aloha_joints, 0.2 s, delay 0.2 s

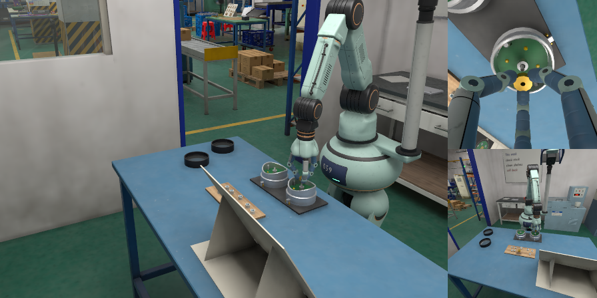R joints -19 19 127 -3 29 -97, 356 123 102, 0 0 -100, -47 88 0, 18, tips 0 -16 146, 16 7 146, -14 9 146. Torso joints 312. Base. Camera 1201 1089 749, -44 -81 -39, -88 48 0
[-0.324, 0.337, 2.218, -0.048, 0.506, -1.691, 0.13, 0.000, -0.016, 0.146, 0.016, 0.007, 0.146, -0.014, 0.009, 0.146, 0.312, 0.000, 0.000, 0.000]

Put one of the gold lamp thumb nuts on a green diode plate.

[-0.312, 0.353, 2.237, -0.053, 0.473, -1.699, 0.02, 0.000, 0.003, 0.136, -0.009, -0.008, 0.130, 0.009, -0.004, 0.130, 0.312, 0.000, 0.000, 0.000]
